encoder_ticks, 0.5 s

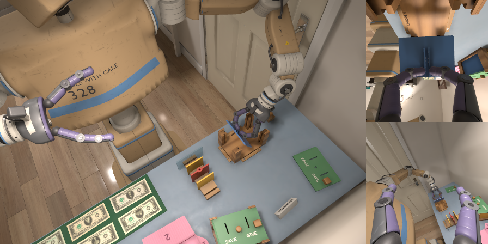R joints 73 48 -34 143 -45 4 -132, 280 -29 1349, 15 98 -14, 89 -20 -41, 126, tips 0 -74 146, 0 74 147. L joints 83 69 -117 92 -40 33 -62, 321 335 915, -2 -64 -77, 100 0 -3, 6, tips 0 12 130, 0 -11 131. Torso joints 594. Base. Camera 656 15 1770, -49 17 -86, 50 86 -11
2879,2598,1663,3678,1537,2093,551,126,0,-74,146,0,74,147,2989,2829,717,3096,1591,2425,1339,6,0,12,130,0,-11,131,594,0,0,2048

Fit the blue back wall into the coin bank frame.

2879,2598,1663,3679,1537,2093,551,126,0,-74,146,0,74,147,2893,2776,714,3017,1673,2429,1322,0,0,8,127,0,-4,127,594,0,0,2048
